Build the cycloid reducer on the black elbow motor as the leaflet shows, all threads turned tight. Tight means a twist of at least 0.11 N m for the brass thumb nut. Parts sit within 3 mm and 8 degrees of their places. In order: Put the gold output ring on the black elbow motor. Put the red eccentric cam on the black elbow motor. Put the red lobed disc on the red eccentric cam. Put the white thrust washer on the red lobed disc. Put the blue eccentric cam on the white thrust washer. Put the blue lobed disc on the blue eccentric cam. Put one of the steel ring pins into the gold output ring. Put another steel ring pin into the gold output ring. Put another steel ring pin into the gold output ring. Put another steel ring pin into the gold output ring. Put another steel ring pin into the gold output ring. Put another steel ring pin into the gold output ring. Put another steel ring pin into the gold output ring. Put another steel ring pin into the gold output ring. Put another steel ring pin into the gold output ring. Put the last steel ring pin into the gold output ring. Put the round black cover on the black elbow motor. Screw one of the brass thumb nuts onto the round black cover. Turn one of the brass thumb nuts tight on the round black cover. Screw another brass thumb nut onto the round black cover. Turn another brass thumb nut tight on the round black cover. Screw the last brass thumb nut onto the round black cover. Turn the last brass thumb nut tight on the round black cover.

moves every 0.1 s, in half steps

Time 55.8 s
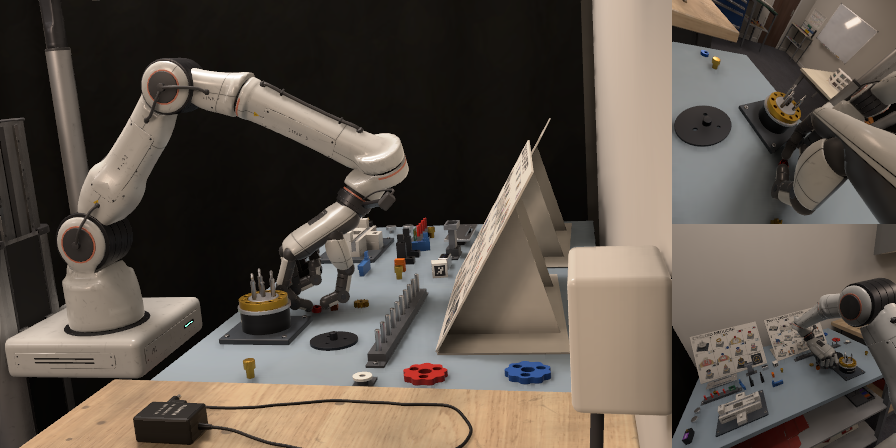C511 R482606588496600500401496485003t524549655i526582657m509564589r486561580l469559572e425503623

R498504499
R498506499
R497504501
R497502501
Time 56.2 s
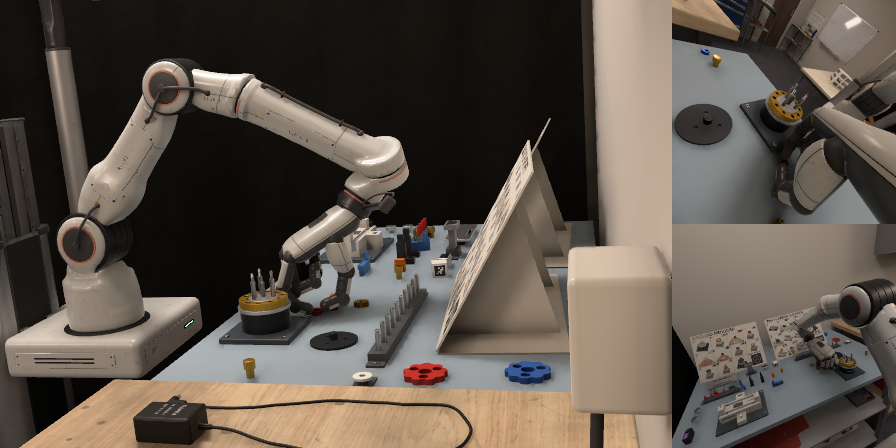C511 R482607588496600500401496485003t524549654i526582657m509564590r486561580l469559572e425503623

hold
hold
R498500499t501503499i500497499m500499501r500499501l501500501
R498502499m500499503r500499502l501499502
Rt501502499m500499504r500498503l501499503
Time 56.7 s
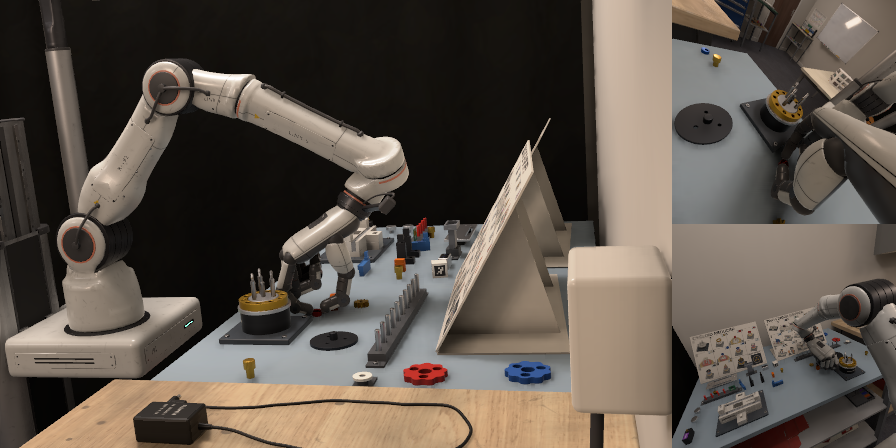C511 R482608588496600500401496485002t524549654i526582657m509563591r486560581l469559573e425503623

Rt500502499m500499504r500499503l501499503
Rm500499503r500499503l501499503
Rm500500503
Rt500502499i500498499m500500501
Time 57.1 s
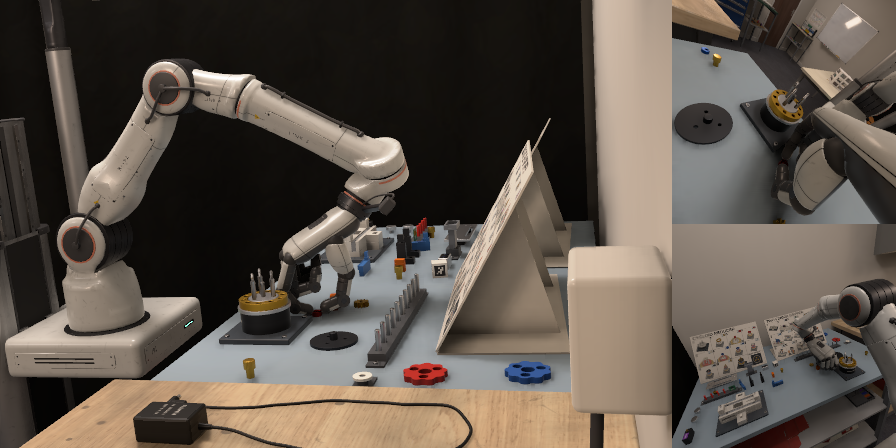C511 R482608588496600500401496485002t524549654i526582657m509562595r486559585l470557577e425503623

Rt500501500i500499500m500500499r500500499l500500499
Rt500499500i500501500l500501499
Rt500498500i500502500
Rt500497500i500503500
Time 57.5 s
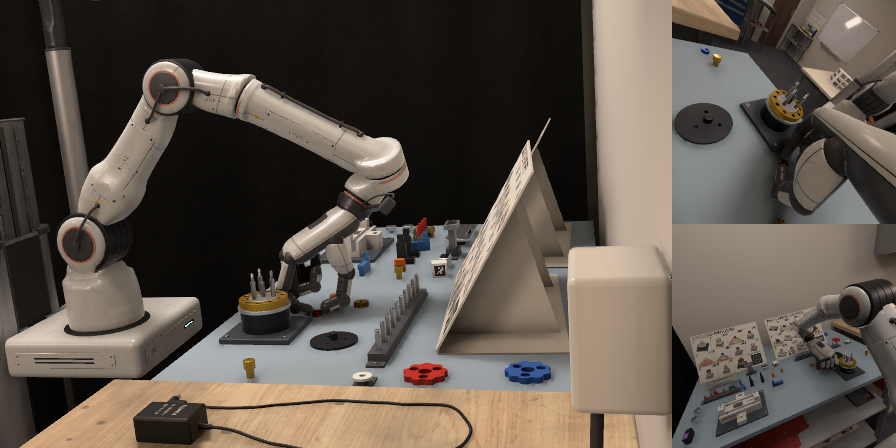C511 R482608588496600500401496485004t524547655i526583657m509562594r486559584l469558576e425503623

Rt500495500i499506500m500500503r500499503l500499502
Rt500498500m500500507
Rm500500508l500499502
Rm500500503r500500503l500500502
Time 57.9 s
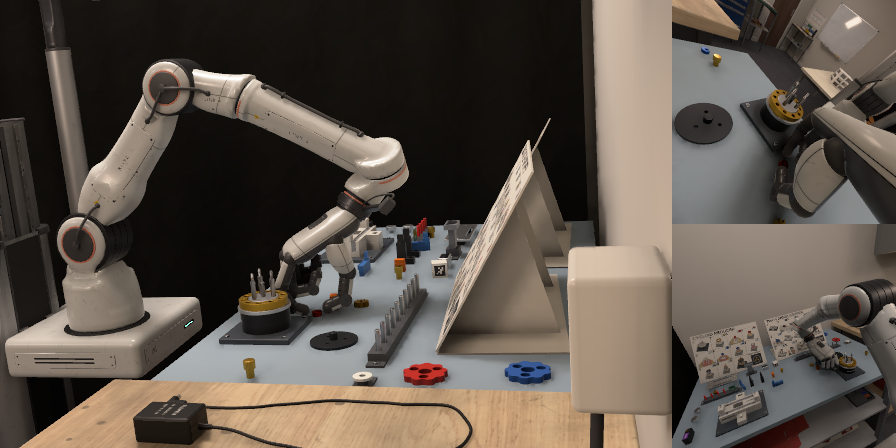C511 R482608588496600500401496485009t524545655i525589657m509562601r486558587l469557578e425503623

Ri500500499m500500503l501500502
Rm500500503r500500503l501500502
Rr500500503l500500502
R497494501m500500503l500500502
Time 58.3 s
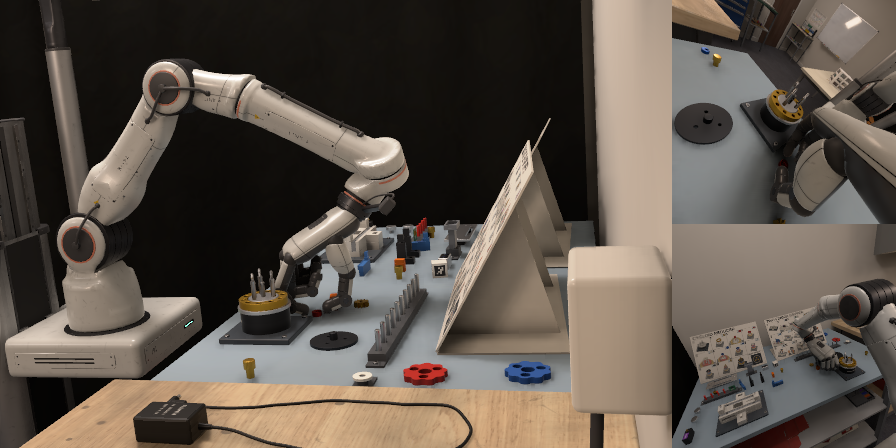C511 R482608588496600500401496485009t524545655i525589656m509562604r486558591l469557581e425503623

R497482501r499500503l500500502
R498470499r500499502l501500502
R500466500r500499502
R500468500l501499502
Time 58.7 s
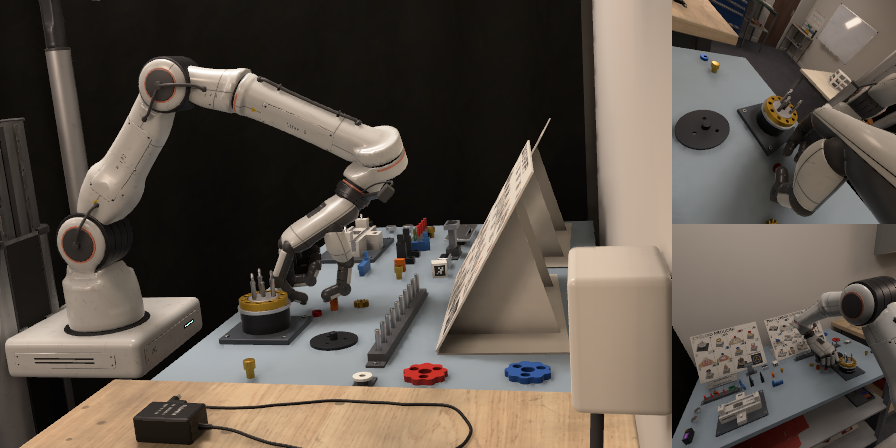C511 R482602588497600500401497485009t524545655i525589656m509561605r486557593l470557583e423502623

R498480499
hold
hold
hold
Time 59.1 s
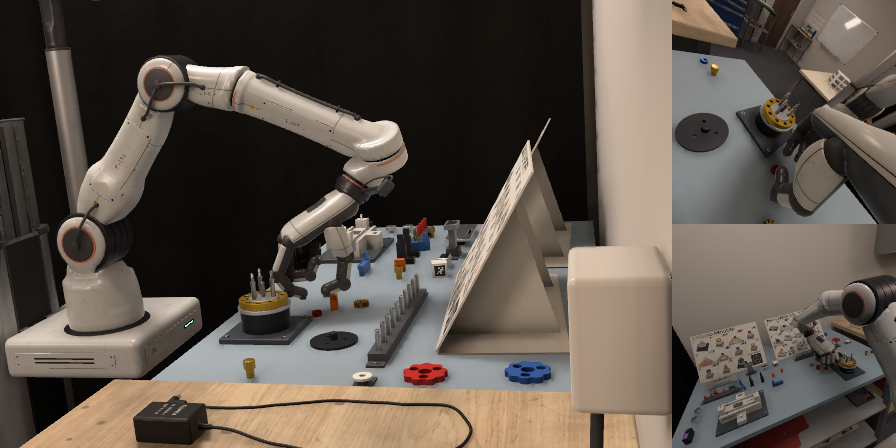C511 R482600588496600500401496485009t524545655i525589656m509561605r486557594l470556584e423501623

R497472501
R491448505
R466442523500502500500
R440452538500504500500
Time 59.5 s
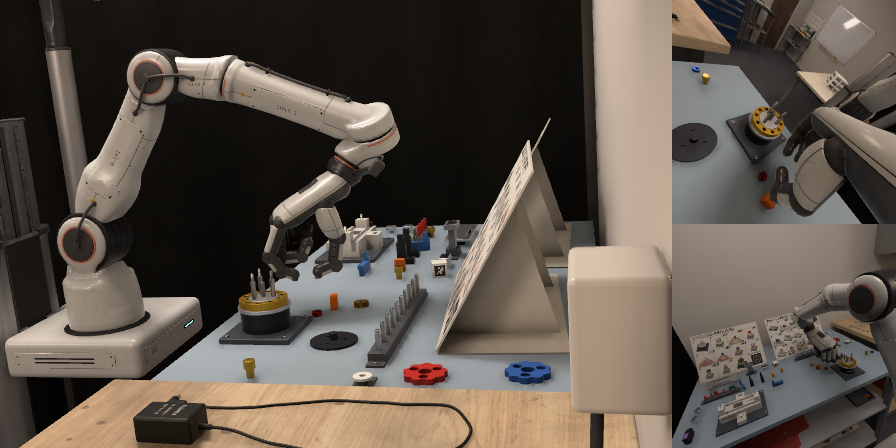C511 R477591591497600500401497486009t524545655i525589656m509561605r486557594l470556584e418498625

R421466551
R414480554499504502500
R413492556
R419502552501504503500
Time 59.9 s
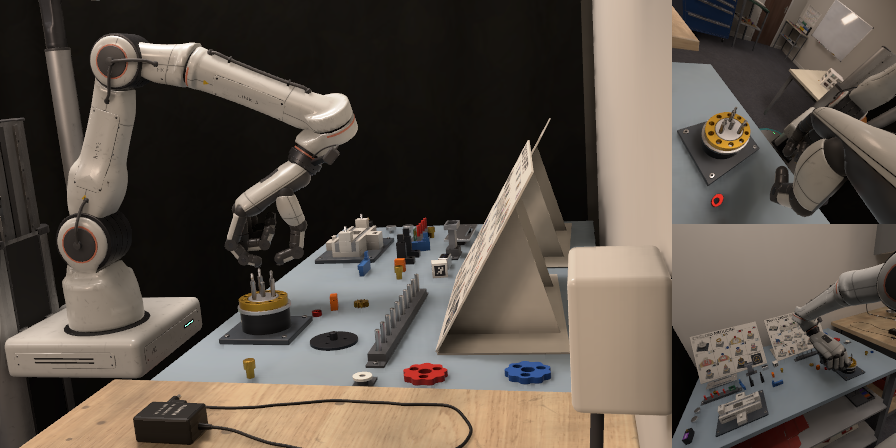C511 R459587603498600499401498488009t524545655i525589656m509561605r486557594l470556584e401489631

R443524537
R470540520
R489532506
hold
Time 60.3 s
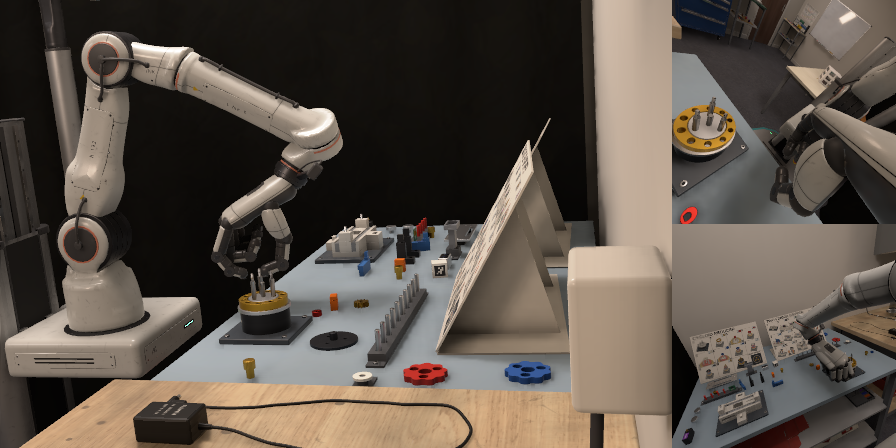C511 R454594607497600499401497489009t524545655i525589656m509561605r486557594l470556584e396488632

R498498499502502501500
hold
R502500496
R522500483
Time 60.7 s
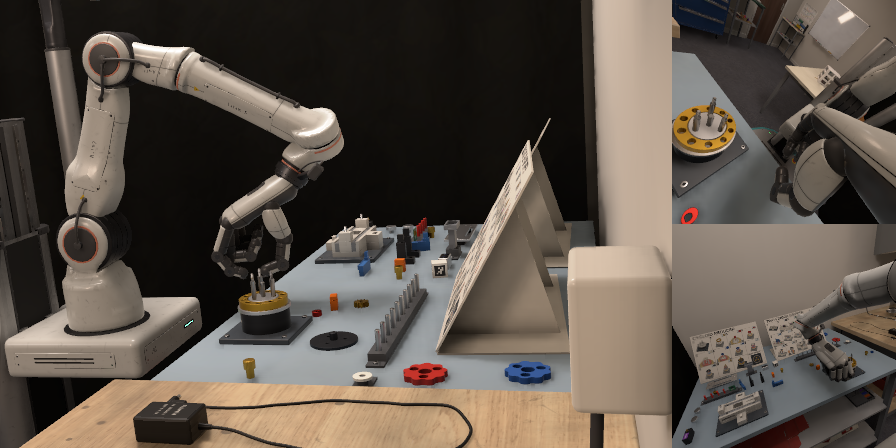C511 R454593606496600500401496489009t524545655i525589656m509561605r486557594l470556584e397488632

R546500468500498500500
R568500453500496500500
R583500444500496500500
R589502440498496499500
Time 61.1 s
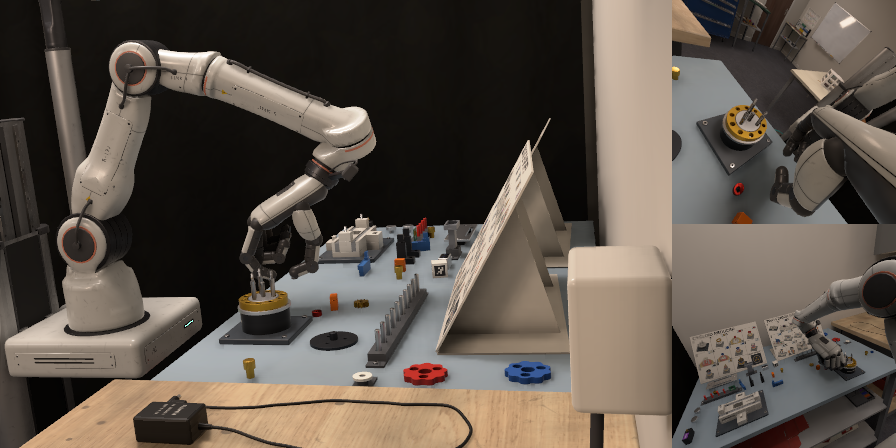C511 R470593595495600500401495487009t524545655i525589656m509561605r486557594l470556584e410493628

R586510441499496497500
R559540458
R528568480
R509566493497498497500
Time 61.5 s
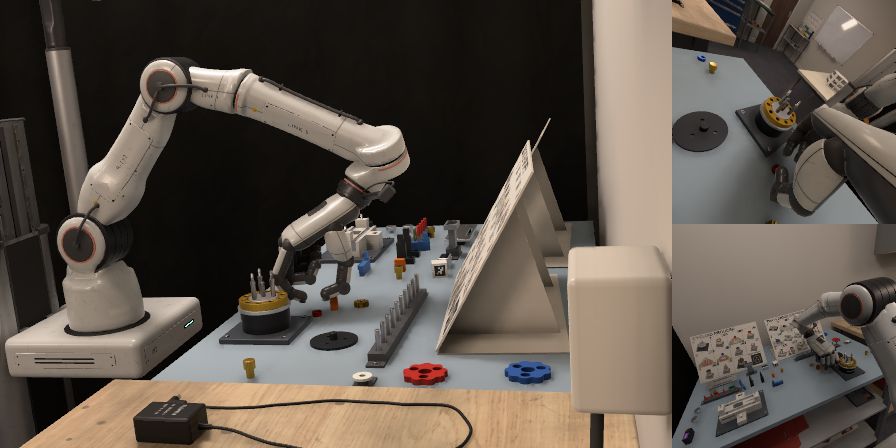C511 R482604588495600500401495486009t524545655i525589656m509561605r486557594l470556584e424502623

R501544498
R497520501
hold
R497498501
